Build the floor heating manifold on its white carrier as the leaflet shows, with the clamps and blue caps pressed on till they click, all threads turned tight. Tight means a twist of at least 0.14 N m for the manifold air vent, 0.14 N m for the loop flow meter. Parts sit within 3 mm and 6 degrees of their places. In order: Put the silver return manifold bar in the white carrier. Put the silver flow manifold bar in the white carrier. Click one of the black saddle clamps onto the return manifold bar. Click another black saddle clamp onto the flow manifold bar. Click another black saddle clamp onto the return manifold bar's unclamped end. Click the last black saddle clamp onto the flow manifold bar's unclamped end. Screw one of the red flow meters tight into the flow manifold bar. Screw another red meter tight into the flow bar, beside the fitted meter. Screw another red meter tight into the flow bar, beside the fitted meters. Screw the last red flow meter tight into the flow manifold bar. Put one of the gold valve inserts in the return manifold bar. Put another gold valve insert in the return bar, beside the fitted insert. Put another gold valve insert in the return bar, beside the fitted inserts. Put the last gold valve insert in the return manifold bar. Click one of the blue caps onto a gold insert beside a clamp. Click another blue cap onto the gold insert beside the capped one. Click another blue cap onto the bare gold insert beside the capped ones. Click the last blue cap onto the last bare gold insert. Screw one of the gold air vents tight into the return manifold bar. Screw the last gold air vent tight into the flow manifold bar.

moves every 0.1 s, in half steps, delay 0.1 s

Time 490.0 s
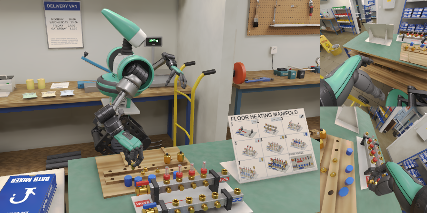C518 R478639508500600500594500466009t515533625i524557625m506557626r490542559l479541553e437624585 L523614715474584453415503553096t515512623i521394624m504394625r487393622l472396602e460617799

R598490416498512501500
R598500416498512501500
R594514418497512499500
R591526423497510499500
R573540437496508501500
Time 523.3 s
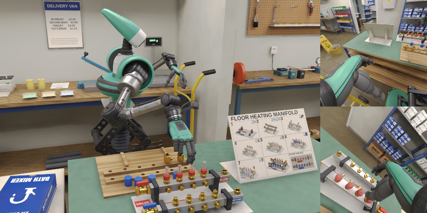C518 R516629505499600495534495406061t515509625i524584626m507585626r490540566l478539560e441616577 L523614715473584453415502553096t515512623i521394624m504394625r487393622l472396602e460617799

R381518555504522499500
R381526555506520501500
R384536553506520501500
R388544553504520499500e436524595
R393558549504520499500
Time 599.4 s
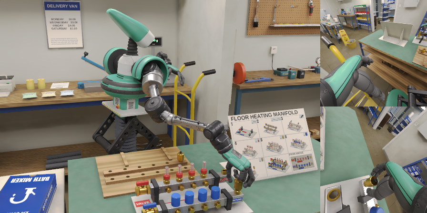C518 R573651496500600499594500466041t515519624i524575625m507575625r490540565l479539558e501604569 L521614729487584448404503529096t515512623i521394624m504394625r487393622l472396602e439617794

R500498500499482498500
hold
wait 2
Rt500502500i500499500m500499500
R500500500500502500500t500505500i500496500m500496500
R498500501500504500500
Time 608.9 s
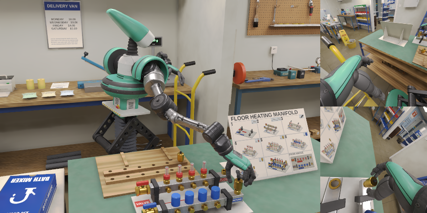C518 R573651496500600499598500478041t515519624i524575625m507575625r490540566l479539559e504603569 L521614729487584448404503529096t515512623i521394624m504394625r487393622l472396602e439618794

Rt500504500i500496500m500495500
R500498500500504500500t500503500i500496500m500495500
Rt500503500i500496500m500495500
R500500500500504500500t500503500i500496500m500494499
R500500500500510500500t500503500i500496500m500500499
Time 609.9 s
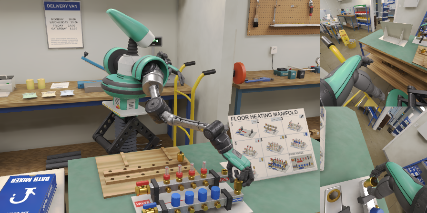C518 R574651496500600499583500445026t515525624i524565625m506568625r490540566l479539559e494608570 L522614729487584448404503529096t515512623i521394624m504394625r487393622l472396602e439618794

R499500498500596500500t503532488i497484495m499484493r500500497l500500497
R499498498500596500500m499483493r500500497
R499498498500598500500i498483494r500500497l501501498e545486499
R499500498500598500500r500500497l501501498
R499500498500598500500r500500497l500501498
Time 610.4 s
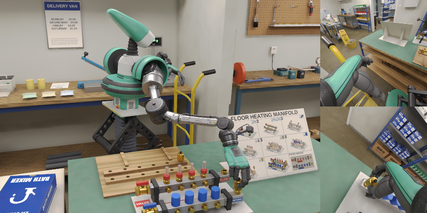C518 R574652496500600500513500401023t516527624i524565625m505566625r490540561l479540555e502606570 L522614729487584448404503529096t515512623i521394624m504394625r487393622l472396602e439618794

R497500499500594500500
R497500499500578500500i497485495r500501497l500500498
R497498499500556500500t501527490i497486495m501485494l500501498
R497498499500530500500t500524491i497488496m501487495
R497498499t500523493i498489497m500488496r499501499l500501498
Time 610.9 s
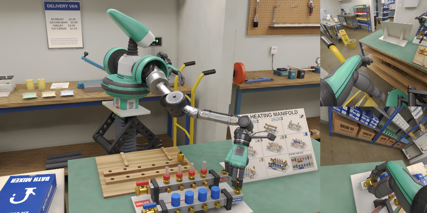C518 R574652496500600499448500415023t516527624i524564625m506566625r490541557l478541552e522598574 L522614729487584448404503529096t515512623i521394624m504394625r487393622l472396602e439618794

R497498499500502500500t501525491i498488496m499487495
Rt501529490i498487496m499486495r500501499
Rt502532488i497485495m500484494r500501499
Rt501524492i498489497m500488496
R498498501500496500500t500508498i499496499m500496498
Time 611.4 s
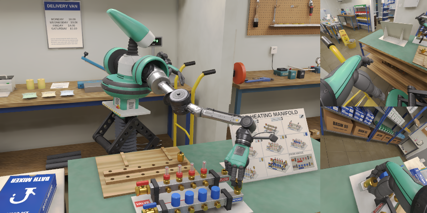C518 R574652496500600499445500416023t516526624i525564625m506566625r490543556l478542551e522598574 L522614729487584448404502529096t515512623i521394624m504394625r487393622l472396602e439618794

R498498501500490500500t500499500i500501500m499501500r500499501
R498500501500472500500t500499500i500502500m500501500
R501500502500450500500t499499500i500502500m500502500e431528479
R500500500500424500500t499498500i500502500m500503500
R500498500500404500500t499495500i500506500m500506500r500500501l500499501
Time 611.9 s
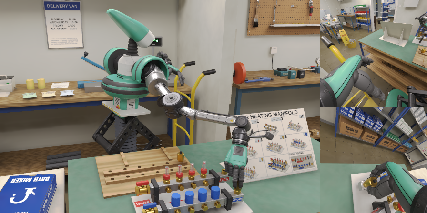C518 R574652496499600499476499403029t516524624i525567625m506569625r490542557l478542551e510603571 L522614729487584448404503529096t515512623i521394624m504394625r487393622l472396602e439618794

R498498501500396500500t499494500i499507500m500506500r500499502l500499503
R501496502501394497500t500496500i499506500r500499506l501497504e425518495
R501496502501396497500r500499504l501498505
R500496500499398498500r500500503l500499503
R500498500499400498500r500500502l500500502
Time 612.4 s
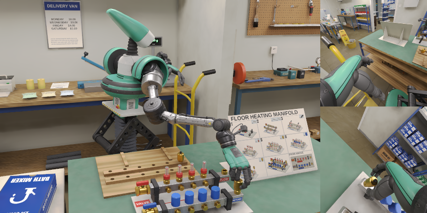C518 R573652497498600500562501422041t515518624i524574625m506575625r490540562l479539556e493608570 L521614729487584448404503529096t515512623i521394624m504394625r487393622l472396602e439618794

R500498500501404497500r500500502l500500502
R502496499499418496500r500500502
R502496499501436497500r500500502l501500502
R500498500499460498500r500500502
R501498502499480498500r500500502l500500502
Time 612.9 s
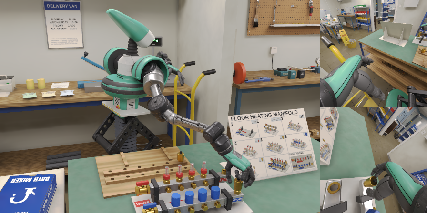C518 R573652496500600499597500475041t515518624i524574625m506575625r490540565l479539559e502603569 L522614729487584448404503529096t515512623i521394624m504394625r487393622l472396602e439618794

Rl500500501
hold
hold
Rt500504500i500496500m500496500
R500498500501502502500t500505500i500495500m500495500
R500498500501504502500i500495500m500495500
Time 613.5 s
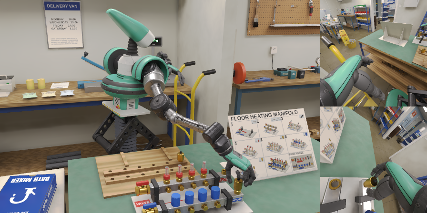C518 R573651496500600499597500478038t515520624i524572625m506573625r490540566l479539560e503602569 L522614729487584448404503529096t515512623i521394624m504394625r487393622l472396602e439618794

R500498500500504500500t500504500i500495500m500495500
R500500500500504500500t500504500i500495500m500495500
R500500500500504500500i500495500m500495500
R500500500500510500500t500499500i500497500m501500500
R499500498500520500500t501512497i499495498m500495497r500500499l500500499
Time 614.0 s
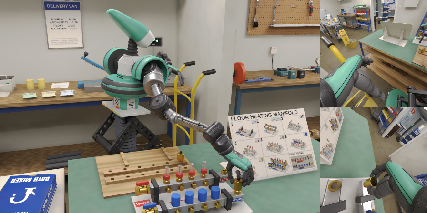C518 R574651496500600499596500474027t515524624i524566626m506567626r490540566l479539560e502603569 L522614729487584448404503529096t515512623i521394624m504394625r487393622l472396602e439618794

R499500498500538500500t502525492i498490496m500489495r500500497l501500497
R500500500498556501500t503529490i498487496m499486494
R500498500499568498500r500500497l501501497
R500498500499572498500t503529489i498486495m499485494r500500497l501500497
R500500500500574500500t503530489i497485495m499484494r500500497e497514507
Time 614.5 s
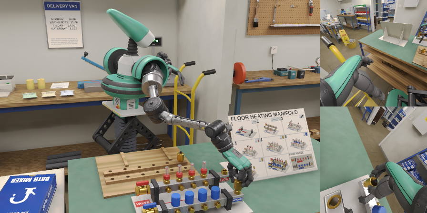C518 R574652496500600499576499435024t516527624i524565625m506566625r490540563l479539556e493607569 L521614729487584448404503529096t515512623i521394624m504394625r487393622l472396602e439618794

R500500500500576500500r500500497l500500498
R500498500500578500500r500500497l500500498
R500498500500576500500
R499498498500572500500r500501498l500501498
R497500499500566500500
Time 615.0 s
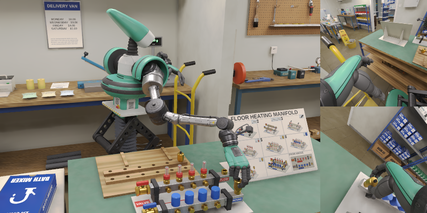C518 R574652496500600499519499402024t513527624i524565625m505567625r491540558l479539553e500608571 L522614729487584448404503529096t515512623i521394624m504394625r487393622l472396602e439617794

R497500499500562500500t507530488r499501498
R497500499500560500500
R496498501501556502500t510530488m500483492r499501499l500501499
R496498501501552502500
R496500501501546502500t512530488r500502499
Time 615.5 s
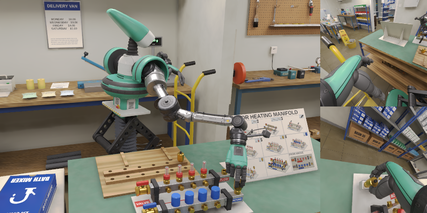C518 R574652496500600499468499405023t509528623i524563625m505567625r490541557l478541551e515603573 L522614729487584448404503529096t515512623i521394624m504394625r487393622l472396602e439617794

R496498501500540500500t515530488l500501500
R493498500502526499500
R497498499502512499500t517531488i497486495m500484493
hold
R498498501t518531488m500485494
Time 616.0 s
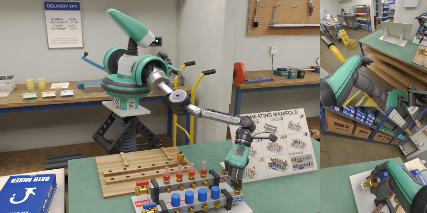C518 R574652496500600499447499415022t507528623i525564625m505566624r490543556l478542551e523599575 L522614729487584448404503529096t515512623i521394624m504394625r487393622l472396602e439617794

hold
Rt519531488i496485495
hold
Rt520532487i496485494
R498498501
hold
Rt521532487i497483494
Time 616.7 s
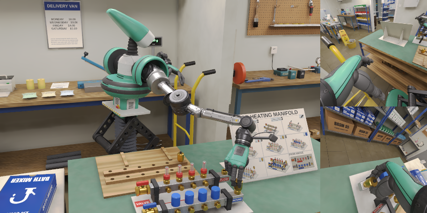C518 R573652496500600500447499415023t510527623i524565625m506564624r490543556l478542551e522599574 L521614729487584448404503529096t515512623i521394624m504394625r487393622l472396602e439617794

R503498501
Rm500489495
hold
R504498499500506500500
R506500498500514500500
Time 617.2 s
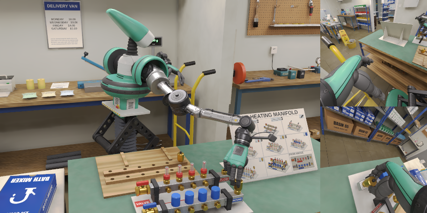C518 R573652496499600500447499415022t513527624i524566625m506563624r490543556l478542551e523599575 L521614729487584448404503529096t515512623i521394624m504394625r487393622l472396602e439617794

R508504502500520500500
R506500498499520498500e557466527
R503498498499516498500i496481493m499488495e548470526
R502496496499510498500
hold
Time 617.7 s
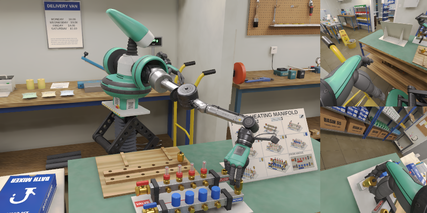C518 R573652496499600500436499423022t511528623i524566625m506563624r490543556l478542551e534592580 L521614730487584448404503529096t515512623i521394624m504394625r487393622l472396602e439618794

Rt519532486m500491496
hold
hold
R503498498499504498500
R502498499499506498500e514492510
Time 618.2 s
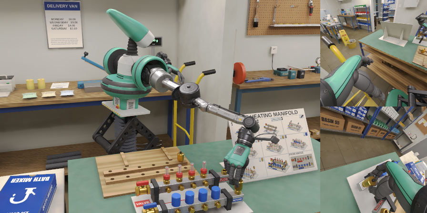C518 R573652496499600500435499424021t512528623i523566625m505562624r490543556l478542551e534592580 L521614730487584448404503529096t515512623i521394624m504394625r487393622l472396602e439618794

R502496499499506498500e515490512
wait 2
Rm500493497
hold
Rt513524492i498485495m500495498
R503496498t505509498i499495498m500498499e494502494
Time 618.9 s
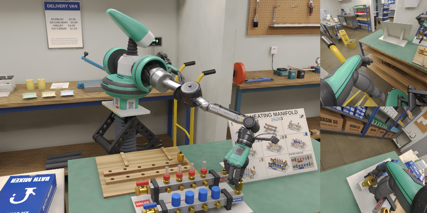C518 R572652496500600499434499425021t512528623i523566625m505561623r490543556l478542551e536591582 L521614730487584448404503529096t515512623i521394624m504394625r487393622l472396602e439618794

Rt500499500i500501500m500501500e487504492
R503494498t501499500i500501500m500501500
Rt502498500i500502500m500502500e484504491
R503492501499500498500t502499500i500502500m500502500e475508483
R501490502500496500500t502495500i500505500m500506500r500499501l500499501e466510482
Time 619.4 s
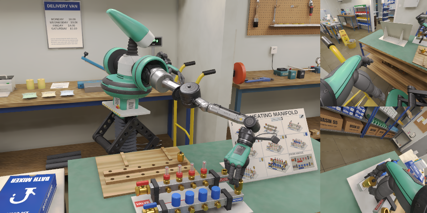C518 R573651496500600499434499425027t512524624i522569625m505564624r490543556l478542551e532593579 L522614729487584448404503529096t515512623i521394624m504394625r487393622l472396602e440618794

R500486500500488500500t502490500i501511500m501514500r500499502l500500503e455510475
R497484499500480500500i501509500m501516500r500498506l500499504e446520469
R497476499500470500500t502494500i501505500m501509501r500499504l501498506e437528470
R499470498500460500500m501502501r500497504
R499466498500450500500t501500501r500498503l500500502
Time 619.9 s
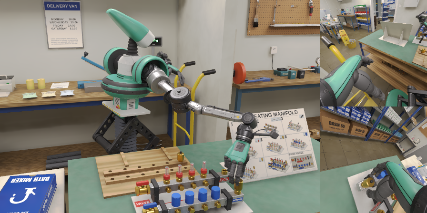C518 R573647496500600499445499417050t514515624i523579625m506580624r490541561l478541555e521597573 L521614729487584448404503529096t515512623i521394624m504394625r487393622l472396602e439618794

R498466501500444500500r500499503l500500502
R498470501500446500500
R500476500500454500500l501499502
R500484500500468500500r500501501
R501494502500484500500r500501501
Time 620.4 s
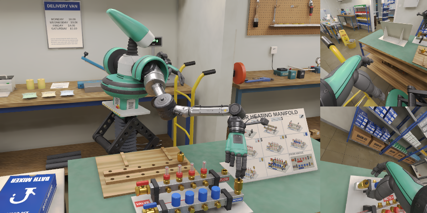C518 R573639496500600499489498401049t515515625i524579625m507579625r490539565l479539559e504603569 L521614729487584448404503529096t515512623i521394624m504394625r487393622l472396602e439617794

Rr500501501
R500500500
hold
R494500509500494500500t500495500i500506500m500505500
R485502524500480500500
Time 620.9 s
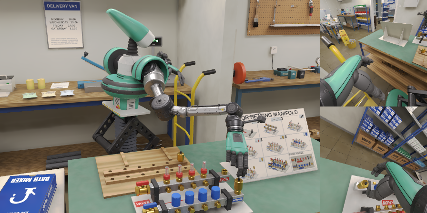C518 R573638496500600498494498400049t515515625i524579625m507579625r490540566l479539560e504603569 L522614729487584448404503529096t515512623i521394624m504394625r487393622l472396602e439617794

R472506545500464500500
R461506564502448499500i500501500e400542511
R449508582503434501500e380542522
R440508598501422502500t500499500e382556543
R435512605501416502500e389558557
